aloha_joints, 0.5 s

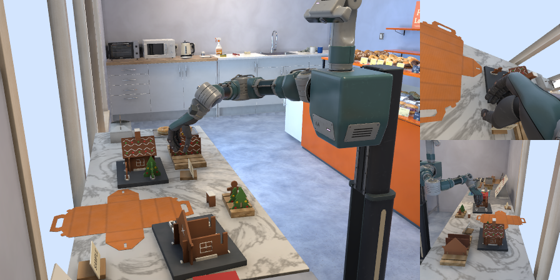R joints 73 62 -73 120 46 -93 82, 520 -248 183, -1 -3 -100, 88 -48 0, 18, tips 15 30 125, 20 64 125, 3 63 126, -13 64 121, -28 66 109. Torso joints 749. Base. Camera 691 1115 630, -19 -94 -29, -98 21 -2
[1.265, 1.085, -1.272, 2.101, 0.809, -1.626, 1.432, 0.19, 0.015, 0.030, 0.125, 0.020, 0.064, 0.125, 0.003, 0.063, 0.126, -0.013, 0.064, 0.121, -0.028, 0.066, 0.109, 0.749, 0.000, 0.000, 0.000]

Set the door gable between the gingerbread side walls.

[1.166, 1.383, -1.192, 2.055, 0.851, -1.422, 1.487, 0.20, 0.015, 0.030, 0.124, 0.020, 0.065, 0.126, 0.003, 0.063, 0.126, -0.013, 0.064, 0.121, -0.028, 0.066, 0.109, 0.749, 0.000, 0.000, 0.000]
